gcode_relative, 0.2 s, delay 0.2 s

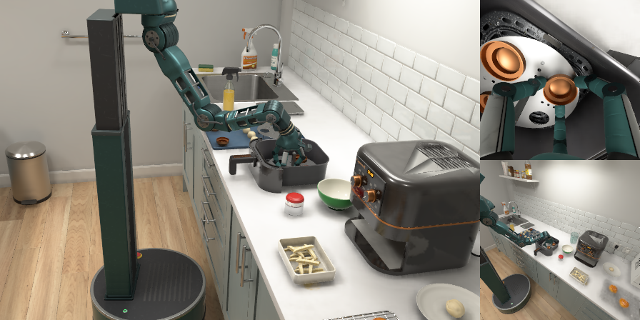R 554 -201 47, 0 0 -100, -98 -19 0, 50, tips 0 -33 152, 29 17 152, -29 17 152. Base. Camera 255 -1823 878, 7 90 -44, 100 -5 5

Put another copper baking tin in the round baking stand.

G91 G1 X0.0 Y0.0 Z0.0 A0.0 B0.0 C0.0 S51.1
M100 (thumb) 0.0 -4.9 1.0
M100 (index) 6.2 3.1 1.2
M100 (middle) -7.0 4.0 1.0
